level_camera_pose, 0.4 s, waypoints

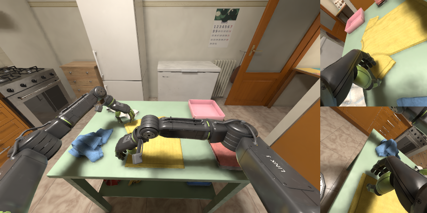R -141 464 254, 0 100 1, -99 0 11, 35, tips 15 22 125, 21 72 126, 4 72 125, -12 73 122, -27 75 109. L -211 461 485, 0 100 -1, -98 0 -20, 42, tips 15 -19 124, 21 -75 125, 4 -75 125, -12 -76 122, -28 -78 109. Base. Camera 1307, 0 58 81, 100 0 0
R465616313500600501401500511035t500500500i500500500m500500500r500500500l500500500 L447615371500600499402500480042t500500500i500500500m500500500r500500500l500500500 B500500500

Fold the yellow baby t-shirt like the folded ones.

R465617314500600501401500511035 L447617371499600499402499482042
